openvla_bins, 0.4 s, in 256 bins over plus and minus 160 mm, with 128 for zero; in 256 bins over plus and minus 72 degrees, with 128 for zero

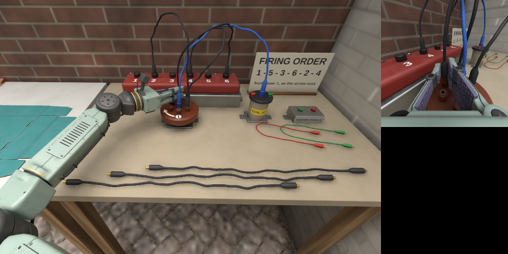R -49 -131 683, 79 -31 52, 60 51 -61, 14. Base. Camera 1301, 0 -76 -64

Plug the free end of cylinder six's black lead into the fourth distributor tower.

128 117 120 128 128 128 0 128 128 128
